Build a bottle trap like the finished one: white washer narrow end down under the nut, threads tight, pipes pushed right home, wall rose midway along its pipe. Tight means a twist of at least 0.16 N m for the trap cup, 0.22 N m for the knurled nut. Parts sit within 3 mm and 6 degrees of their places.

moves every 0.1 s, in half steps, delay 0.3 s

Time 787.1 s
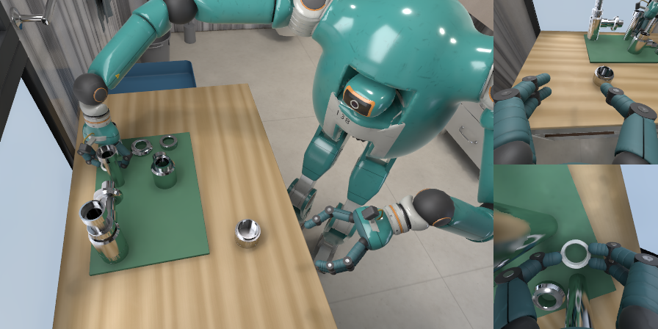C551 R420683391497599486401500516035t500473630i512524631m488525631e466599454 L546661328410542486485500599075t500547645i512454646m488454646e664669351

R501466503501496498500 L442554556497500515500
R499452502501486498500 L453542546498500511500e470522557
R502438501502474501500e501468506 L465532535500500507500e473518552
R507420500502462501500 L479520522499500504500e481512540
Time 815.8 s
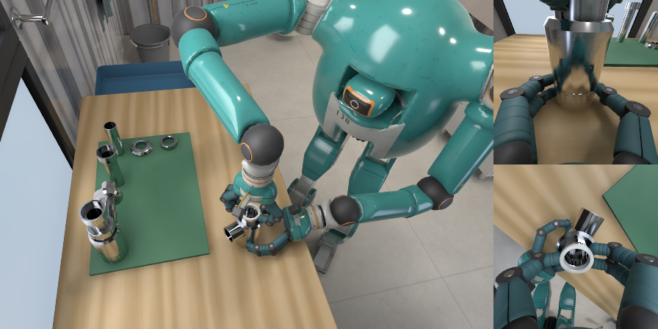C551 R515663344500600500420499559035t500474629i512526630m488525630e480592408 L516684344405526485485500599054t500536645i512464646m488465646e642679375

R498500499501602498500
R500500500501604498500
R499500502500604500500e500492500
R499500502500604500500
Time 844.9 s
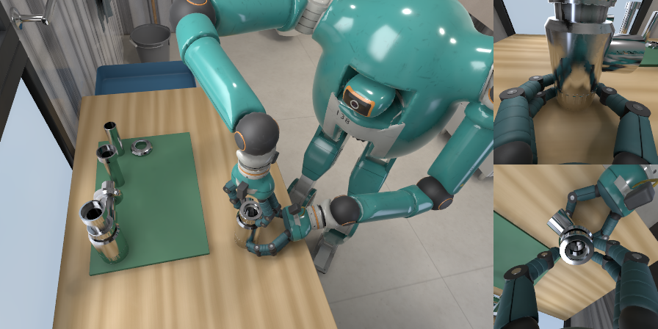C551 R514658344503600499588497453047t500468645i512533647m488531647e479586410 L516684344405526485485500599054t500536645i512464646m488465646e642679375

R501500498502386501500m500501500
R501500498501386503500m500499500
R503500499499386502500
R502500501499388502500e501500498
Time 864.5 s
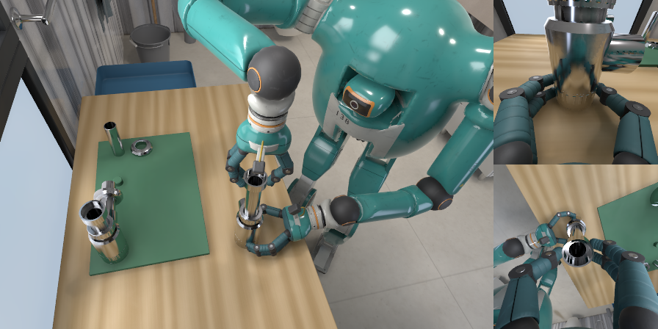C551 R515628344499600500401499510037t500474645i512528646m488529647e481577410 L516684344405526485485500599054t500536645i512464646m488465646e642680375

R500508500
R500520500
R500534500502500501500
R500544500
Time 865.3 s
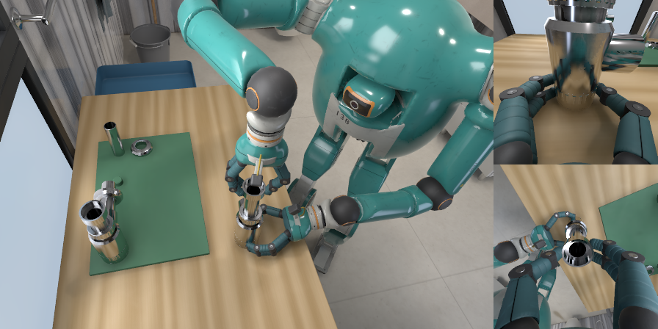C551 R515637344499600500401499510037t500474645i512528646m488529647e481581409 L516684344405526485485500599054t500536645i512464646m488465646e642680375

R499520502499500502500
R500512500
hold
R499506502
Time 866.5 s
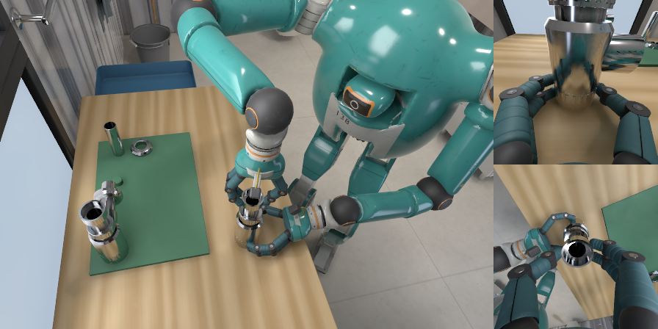C551 R515645344498600500401498510039t500473645i512528646m488529646e480585409 L516684344405526485485500599054t500536645i512464646m488465646e642680375

hold
Rt500498500i500502500m500501500
hold
Rt500498500
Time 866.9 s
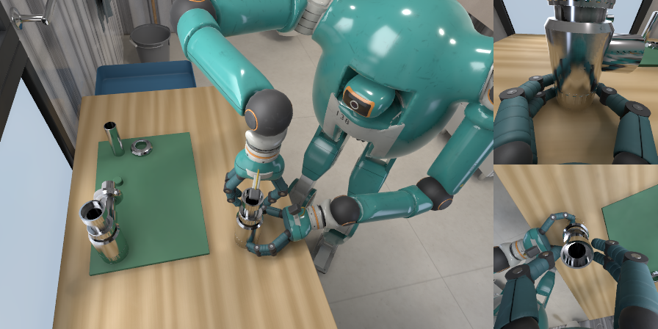C551 R515645344498600500401498510046t500470645i512532646m488533646e480586409 L516684344405526485485500599054t500536645i512464646m488465646e642680375

R500498500
R498488499
R497480501t500499500
R499478502
R500480500t500504500i500496500m500496500
R500482500m500495500
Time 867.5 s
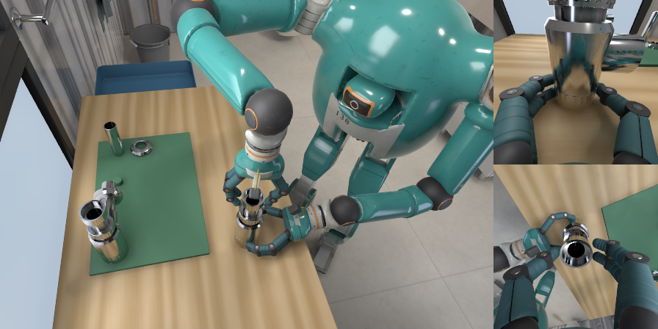C551 R514644344498600500401498510049t500467645i512533646m488533646e480585409 L516684344405526485485500599054t500536645i512464646m488465646e642680375

R500484500t500504500i500496500m500495500
R500488500t500504500i500496500m500495500
R500492500t500504500i500496500m500495500
Rt500504500i500496500m500495500
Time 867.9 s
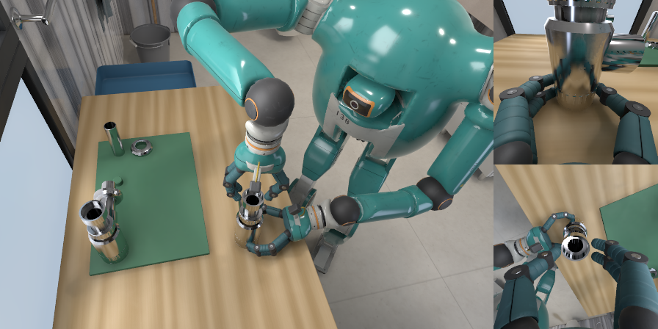C551 R514640344498600500401498510043t500470645i512530646m488530646e480583410 L516684344405526485485500599054t500536645i512464646m488465646e642680375

R500498500t500504500i500496500m500495500
Rt500504500i500496500m500495500
Rt500504500i500496500m500495500
Rt500504500i500496500m500495500
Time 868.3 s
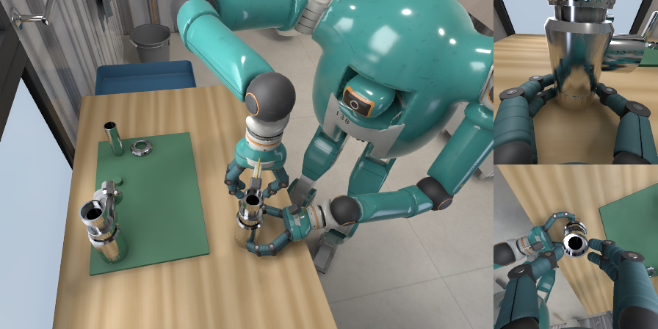C551 R514638344498600500401498510034t500474645i512526646m488525646e480582410 L516684344405526485485500599054t500536645i512464646m488465646e642680375

R500502500t500504500i500496500m500495500
R500504500t500504500i500496500m500495500
R500504500t500504500i500496500m500495500
R500504500t500504500i500496500m500495500
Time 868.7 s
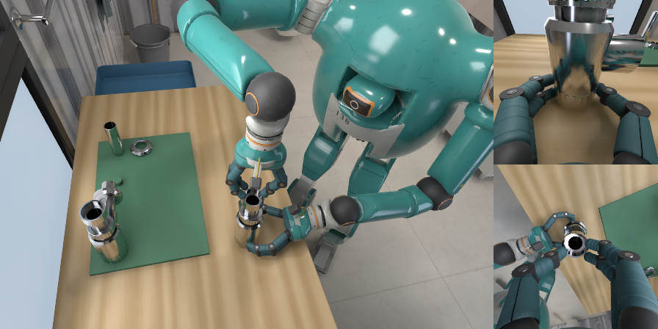C551 R514638344498600500401498510023t500480645i512521646m488518646e480582410 L516684344405526485485500599054t500536645i512464646m488465646e642680375

R500506500t500504500i500496500m500495500
R500508500t500504500i500496500m500495500
R500508500t500504500i500496500m500495500
R500510500t500504500i500496500m500495500
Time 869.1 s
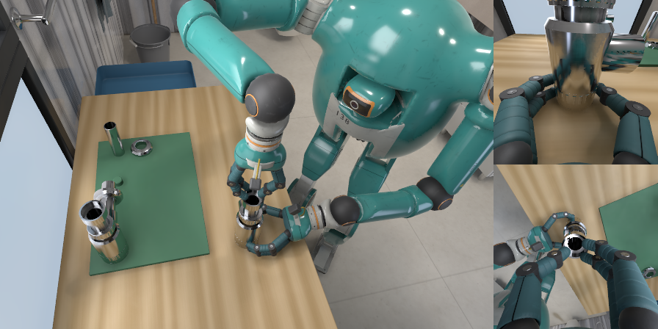C551 R514639344498600500401498510014t500484645i512517646m488513646e480583410 L516684344405526485485500599054t500536645i512464646m488465646e642680375

R500514500t500504500i500496500m500495500
R500516500t500504501i500496501e500502500
R502524501t500504501e500504500
R501532503t500504500i500499502
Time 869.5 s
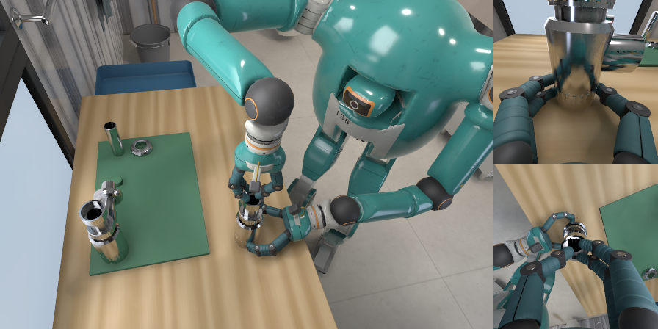C551 R514640344498600500401498510004t500489645i512512646m488508647e480583410 L516684344405526485485500599054t500536645i512464646m488465646e642680375

R502542504i500499502
R502550504
R505558503
R505564503
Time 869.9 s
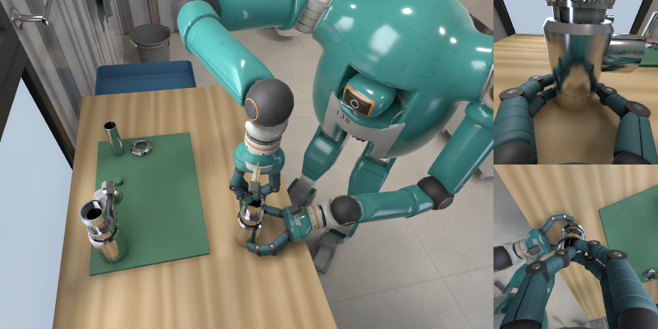C551 R514641343497600498401498511000t500493646i512506644m488502645e480583410 L516684344405526485484499599054t500536645i512464646m488465646e642679375

R498502496500500500500t500498499i500506505m500510504 L498502496500500500500
Ri500509506m500513506
Ri500508505
Rm500503501
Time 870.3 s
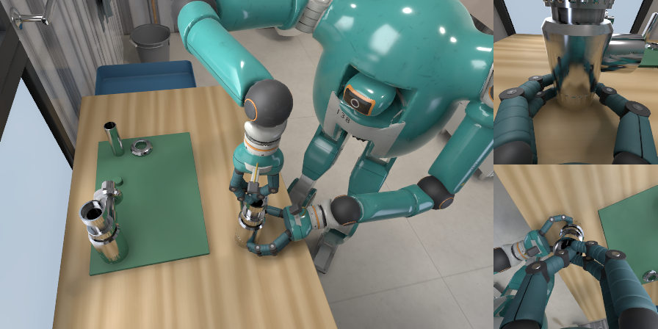C551 R513642343497600497401497511000t500492646i512501641m488498641e480584410 L517684344405526485484499599054t500535645i512464646m488465646e642679375

hold
R498506499i500506503m500499500
R498496499
R496484502503502499500t500495500i500512503m500504500
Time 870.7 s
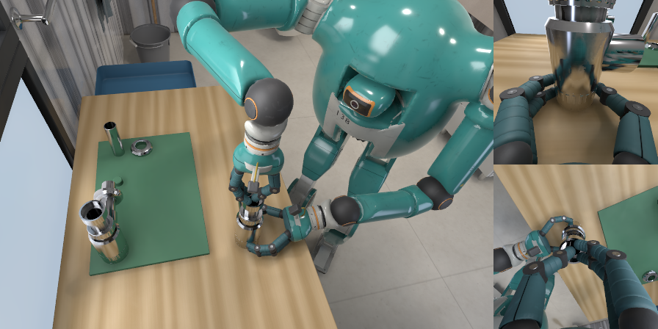C551 R513641343497600496401497511000t500491645i512506645m488509647e480583410 L516684344405526485484499599054t500536645i512465646m488465646e642679375

R481474514504510505500t500487501i500521502m500513500
R463472528505522510500t500480500i500520499m500521500
R438482543508534517500t500482500m500518500
R421496556511544524500
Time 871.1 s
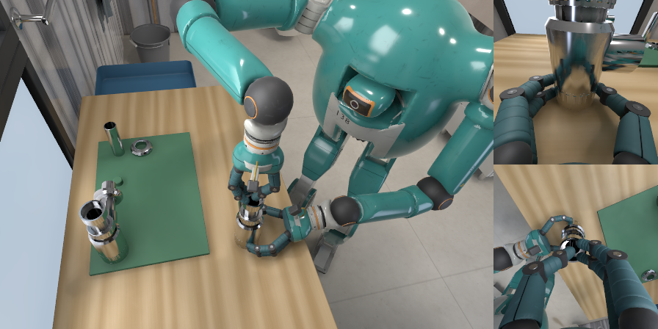C551 R512639343497600498401497513007t500488645i512514648m488510647e479581411 L516684344405526485484499599054t500536645i512465646m488465646e642679375

R412500562509550527500i500502499
R412500562506550528500t500499500
R414502563504548531500e485486541
R413504565503546533500e487486542
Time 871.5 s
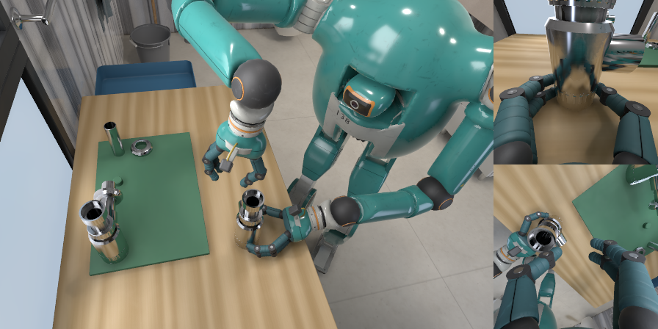C551 R500636352485599505408484535043t500469646i512530647m488529647e477578416 L516684343405526485484499599054t500536645i512464646m488465646e642679375

R411502564500546533500
R412502562497546534500
R413504565496544536500
R414502563495542537500
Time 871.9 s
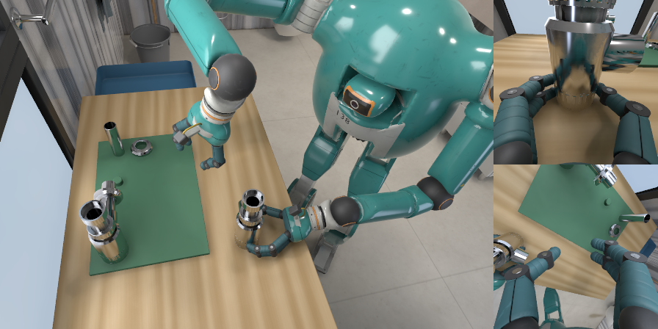C551 R480635366466593516432464564046t500468646i512531647m488531647e473576426 L516684343405526485484499599054t500536645i512464646m488465646e642679375

R411502564492542538500
R411504564490540541500
R412508562486538543500
R416520560484540547500e493510529
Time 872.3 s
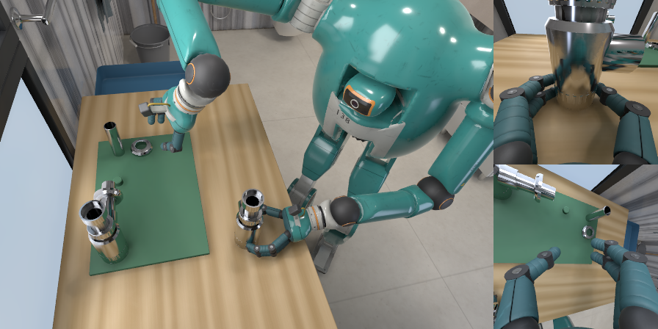C551 R461635380450582527469454583046t500468646i512531647m488531647e471576436 L516684344405526485484499599054t500536645i512465646m488465646e642679375

R427546553481540552500
R441572543476540559500
R466588523477532554500
R486592510479526546500
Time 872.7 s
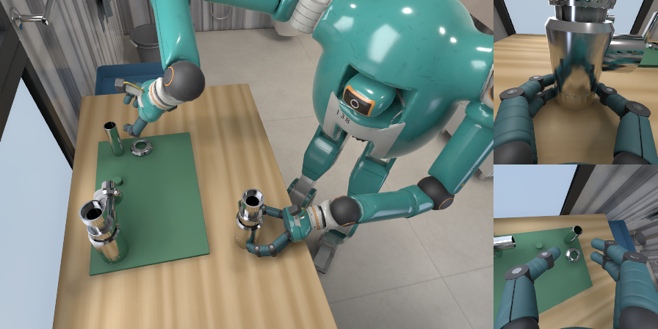C551 R441637394436567537511460591046t500468646i512531647m488531647e469578444 L516684344405526485484499599054t500536645i512465646m488465646e642679375

R498576503484518535500e505552456
R502558501488512526500e508532458
R503538499492506516500e508516469
R503522499495504508500e506508480
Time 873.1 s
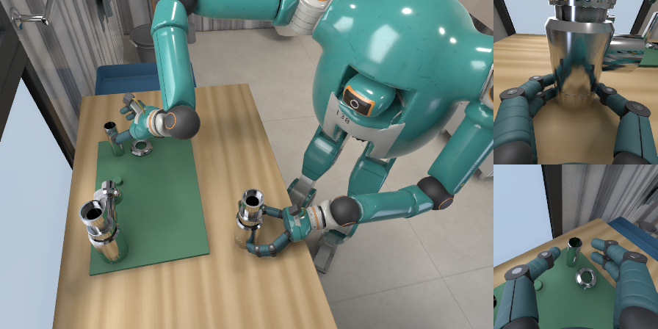C551 R432656401423544546547489588046t500468646i512531647m488531647e468593436 L516684344405526485484499599054t500536645i512465646m488465646e642679375

R500510500498502503500 Lm500530491
hold
hold
hold
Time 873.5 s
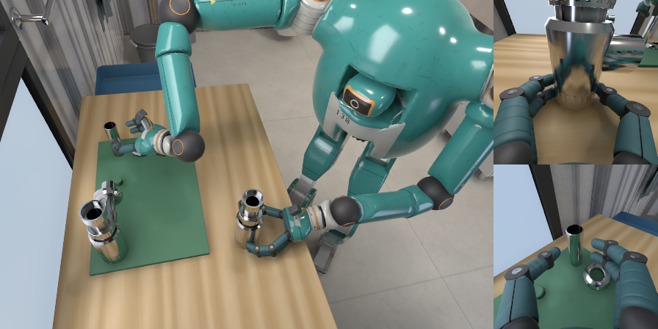C551 R432663401421537548551499586046t500468646i512531647m488531647e469595431 L516684344405526485484499599054t500536645i512465646m488465646e642679375

hold
R491504503
R479508510
R466514519
R463516521t500504500i500496500m500496500
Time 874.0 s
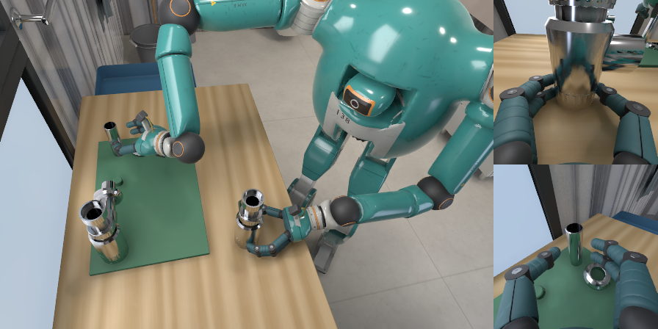C551 R432664401420537548551499586046t500468646i512531647m488531647e469596431 L516684344405526485484499599054t500536645i512465646m488465646e642679375

R470514516t500505500i500495500m500495500
R482510512t500505500i500495500m500495500
R491504506t500505500i500495500m500495500
Rt500505500i500495500m500495500
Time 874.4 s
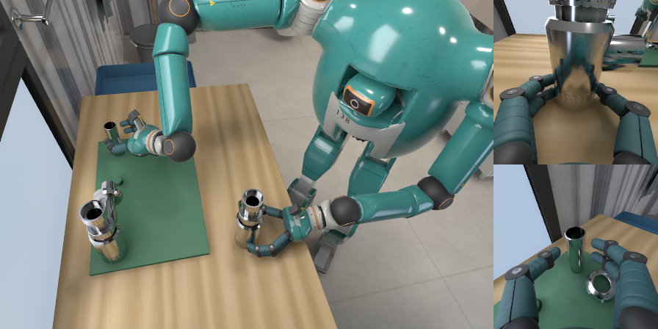C551 R426666404421537548551499586044t500469646i512530647m488530647e469597433 L516684344405526485484499599054t500536645i512465646m488465646e642679375

Rt500505500i500495500m500495500
Rt500505500i500495500m500495500
Rt500501500i500499500m500499500
Rt500509497i500493498m500493498
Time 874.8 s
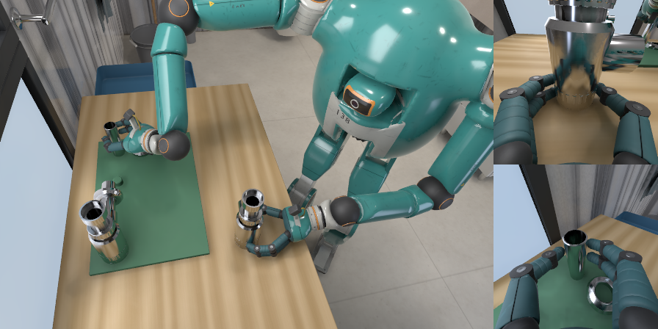C551 R423668406421537548551499586031t500475646i512524647m488524647e468597434 L516684344405526485484499599054t500536645i512465646m488465646e642679375

R501490498t500518492i500487495m500487495
R501480498t500524489i500482493m500482493
R506472499496500499500t500523490
R516472498491502496500i500482493m500482493
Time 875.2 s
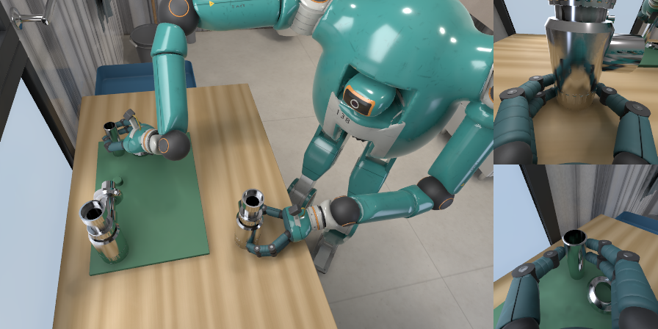C551 R423667405421537548551499586027t500477646i512522647m488521647e468597434 L516684344405526485484499599054t500536645i512465646m488465646e642679375

R537480491478504490500
R561490480460506484500
R582494477446510477500
R595496476440514471500e496468550
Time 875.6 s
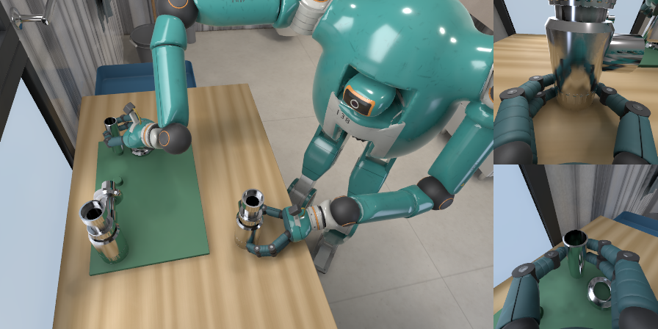C551 R425662405421540547552501586025t500479645i512521646m488521646e468593437 L516684344405526485484499599054t500536645i512465646m488465646e642679375

R598496473441520466500
R600496472440524463500
R600496472442526460500
R598498473446526458500
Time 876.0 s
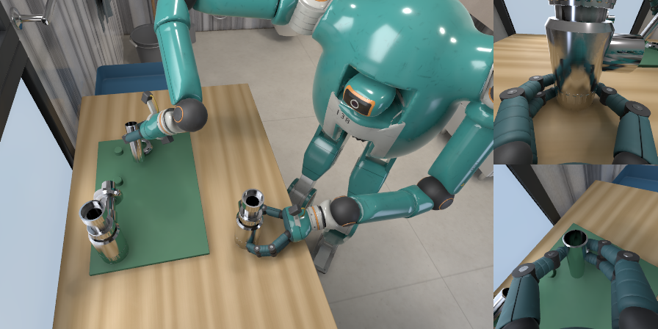C551 R442661400433567532559523577025t500479645i512521646m488521646e467587446 L516684344405526485484499599054t500536645i512464646m488465646e642679375

R597498472450528456500
R597498472452532452500
R600500472457532448500e504486541
R597500472461532446500
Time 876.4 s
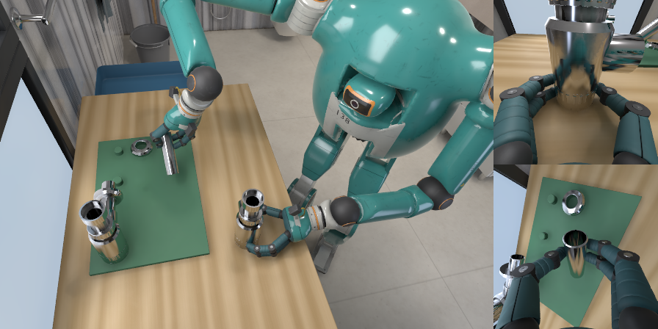C551 R467661393463593504582530549025t500479645i512521646m488521646e467583459 L516684344405526485484499599054t500536645i512465646m488465646e642679375

R592502472465532444500
R583510475468528446500
R561526483478520460500
R538538489489512476500
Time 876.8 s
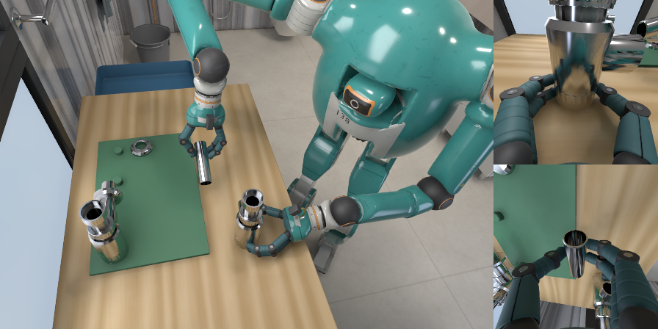C551 R489661386498598479598507520025t500479645i512521646m488521646e468582467 L516684344405526485484499599054t500536645i512465646m488465646e642679375

R519540493
R504532498
R500522500
R500512500498500499500
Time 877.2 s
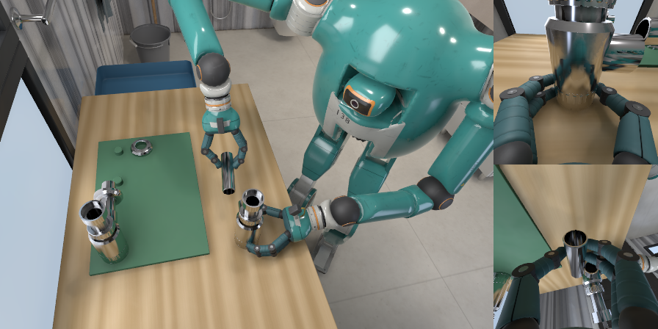C551 R502667383518592465598483508025t500479645i512521646m488521646e468586468 L516684344405526485484499599054t500536645i512465646m488465646e642679375

R499506502
R499502502
hold
hold
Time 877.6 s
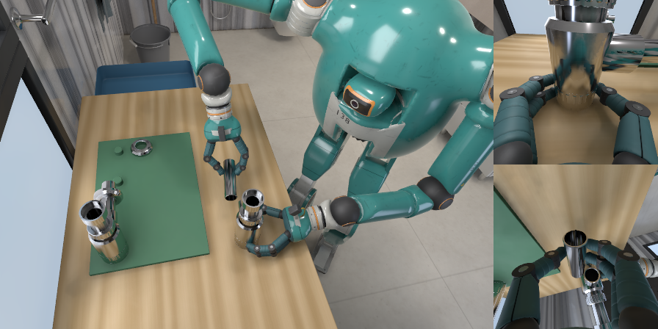C551 R502671383519592465598483508025t500479645i512521646m488521646e468587467 L516684344405526485484499599054t500536645i512465646m488465646e642679375

hold
R510498499
R520498499497498501500
R531498496493494500500
R538500493490494501500
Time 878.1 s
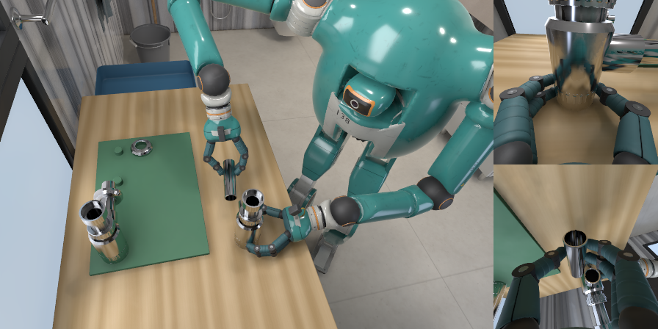C551 R503671383519592464598483508025t500479645i512521646m488521646e468587467 L516684344405526485484499599054t500536645i512465646m488465646e642679375

R531500489491496499500
R520500484
R508500481e497502479
R503500481
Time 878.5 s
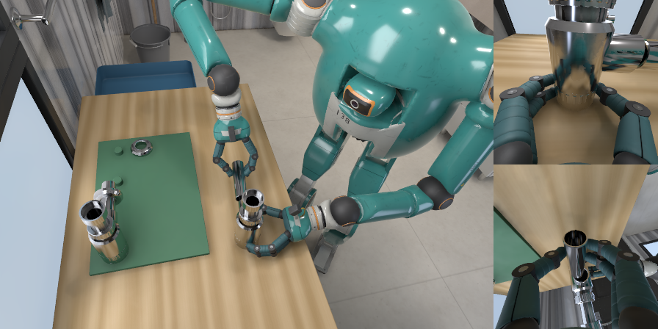C551 R509671382520590460598484512025t500479645i512521646m488521646e467588467 L516684344405526485484499599054t500536645i512465646m488465646e642679375

R502500487
R501500491
hold
hold
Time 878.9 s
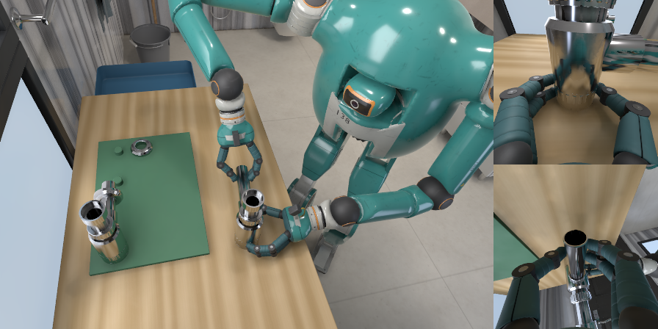C551 R511671378520589459598483513025t500479645i512521646m488520646e467589463 L516684344405526485484499599054t500536645i512465646m488465646e642679375

hold
R501500491
R503500481
R504500476
R504500476
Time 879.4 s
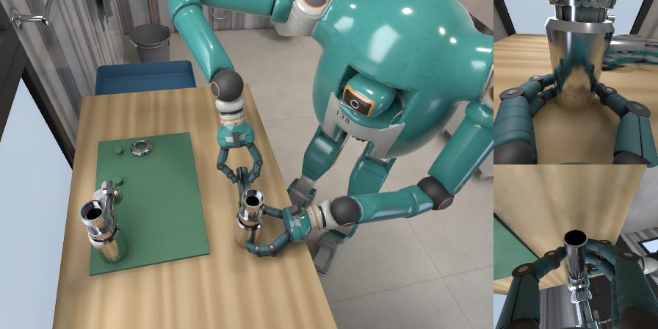C551 R511671377520589459598483513025t500479645i512521646m488520646e466590462 L516684344405526485484499599054t500536645i512464646m488465646e642679375

R502500482
R500500488
hold
hold
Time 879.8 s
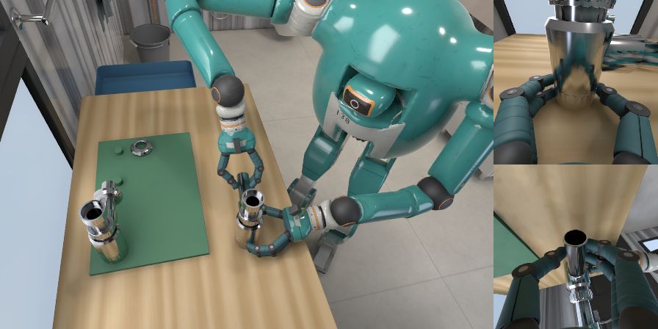C551 R511671372520589459598483512025t500479645i512521646m488520646e466592457 L516684344405526485484499599054t500536645i512464646m488465646e642679375

hold
Rt500511496i500491497m500491497
Rt500499500i500499500m500499500
Rt500499500i500501500m500501500
Rt500498500i500503500m500503500
Rt500497500i500504500m500504500
Rt500494500i500507500m500507500
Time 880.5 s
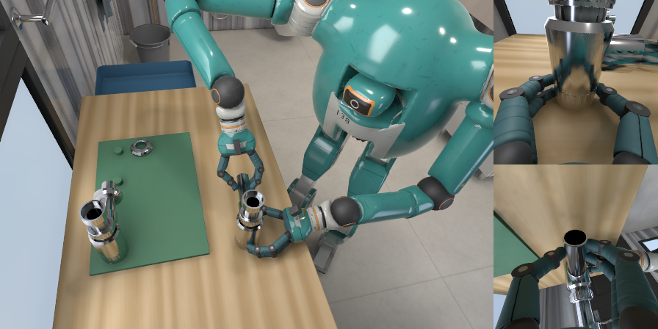C551 R511671371520589460598483513027t500477645i512521646m488521646e466592456 L516684343405526485484499599054t500536645i512464646m488465646e642679375

Rt500494500
hold
Rm500502500
hold
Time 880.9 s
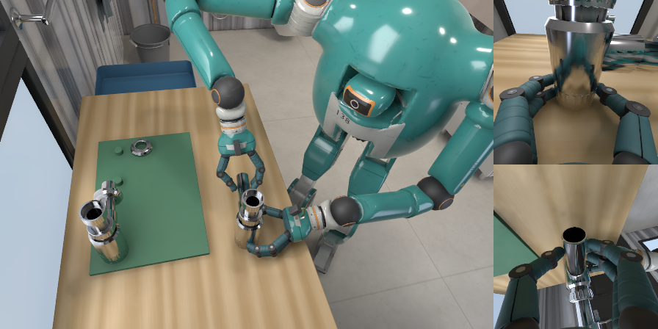C551 R511671371521589459598483513038t500472645i512527646m488527646e466592456 L516684344405526485484499599054t500536645i512464646m488465646e642679375

hold
R500498500
Lt500480495i500516497m500516497
Lt500499500i500501500m500501500
Lt500501500i500499500m500499500
Lt500502500i500497500m500497500
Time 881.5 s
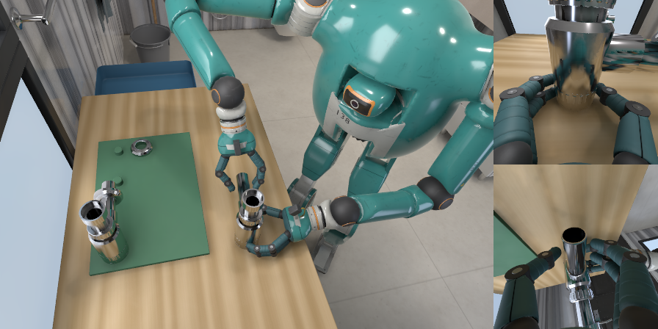C551 R511671371520589459598483513043t500469645i512530646m488530646e466592456 L516684344405526485484499599054t500536645i512464646m488465646e642679375

Lt500503500i500497500m500497500
Lt500507500i500492500m500492500
Lt500509500i500492500m500491500
hold
hold
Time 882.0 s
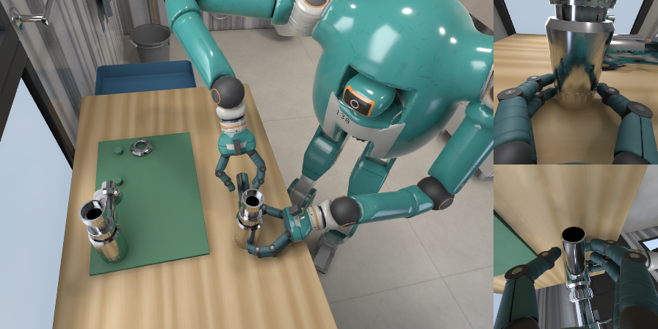C551 R511671371520589459598483513043t500469645i512530646m488530646e466592456 L516684344405526485484499599062t500540645i512461646m488461646e642679375

Lt500501500
R498494503 L502500501
R497484508
R495470511t500508500i500492500m500492500
R494458513t500502500i500498500m500498500
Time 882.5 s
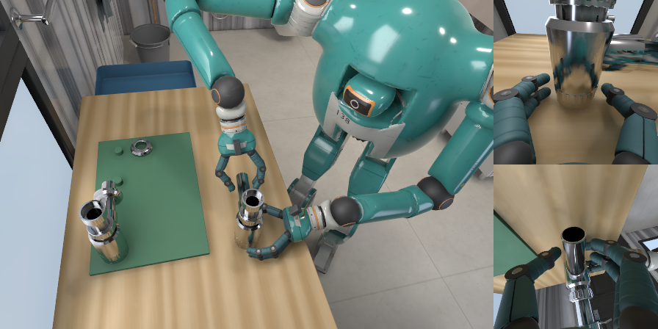C551 R511671371520589459598483513043t500469645i512530646m488530646e466592456 L516684344405526485484499599077t500548645i512454646m488453646e642679375

R479454517499494504500t500509498i500493499m500493499 L504498501m500500501
R455460528502484511500t500504500i500495500m500495500 L512494500
R432472542505474515500 L519490503
R415486550505468518500t500502501i500496500m500496500 L523486505
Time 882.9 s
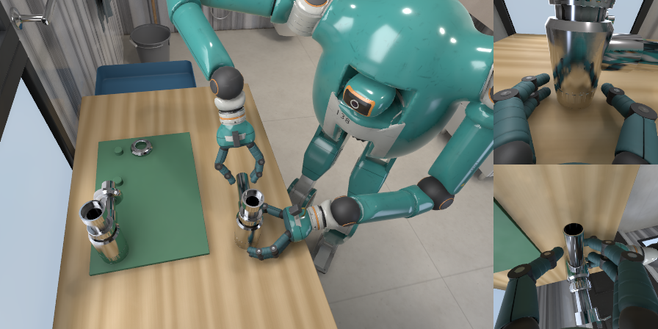C551 R510665373520589459598483513035t500473645i512526646m488526646e467588460 L516684344405526485484499599077t500548645i512454646m488453646e643679375

R407498554506464520500t500505499i500496499m500496499 L524486504
R405502558507462522500t500514495i500490497m500489497 L524484504
R405500558509460520500t500502500i500499500m500498500 L526484505
R406498556507460519500t500507498i500494499m500494499 L526484505
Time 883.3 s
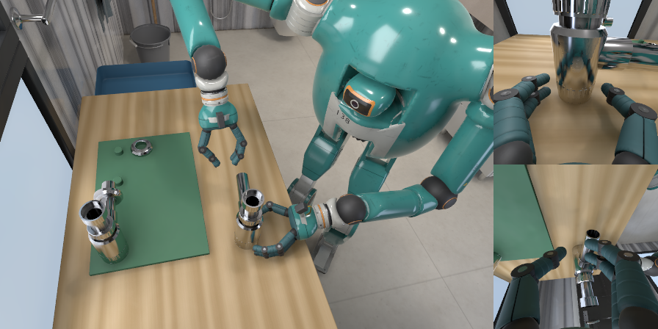C551 R497658382518592465595493529026t500478645i512521646m488521646e469582471 L520682344405526485484499599077t500548645i512454646m488453647e646679376

R406500556507462519500t500494503i500504502m500505502 L523484505
R406500556508462517500 L518480505503500499500
R405500558511460517500t500494502 L514478504511502498500t500492500i500509500m500508500
R405500558511460517500 L508478505522504495500t500488500i500512500m500512500
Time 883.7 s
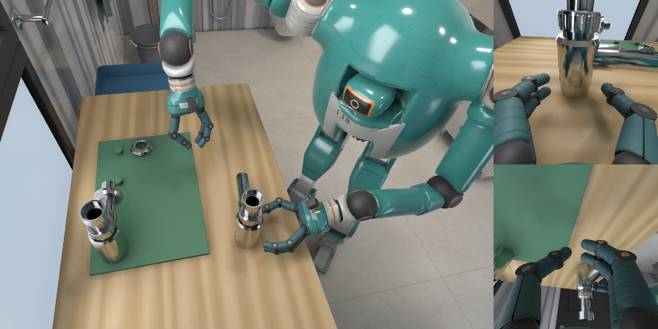C551 R476658394514596474583503555013t500485643i512516645m488515645e472578480 L526679345405526485484499599077t500548645i512454646m488453647e651680377

R410510554512458515500 L502476504528504494500t500489500i500512500m500512500
R413522553512452515500 L498472506530502494500t500489500i500512500m500512500
R426542545513452513500e491508480 L497474505532502492500t500489500i500512500m500512500
R447564534514454511500e485518471 L496474507529502492500t500489500i500512500m500512500
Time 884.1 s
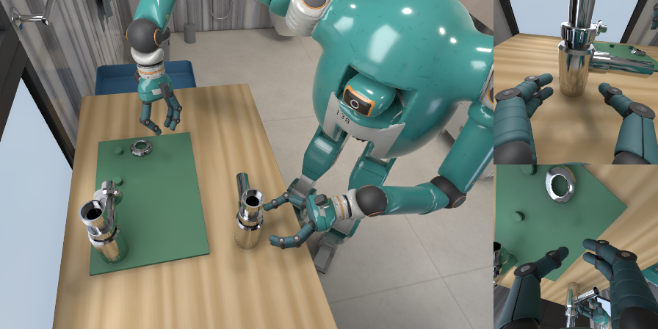C551 R456658407509598484563507577021t500480645i512519647m488519647e474577483 L529674346405529489486491599065t500542645i512460646m488459647e652680377

R469568515512460510500 L495478504524502492500t500495500i500503500m500503500
R487562508510470507500 L496484502518502495500t500491498i500507499m500508498
R496542502506480506500 L499488502511500498500t500497500i500503500m500504500
R500528500502490504500 Li500501500m500502500
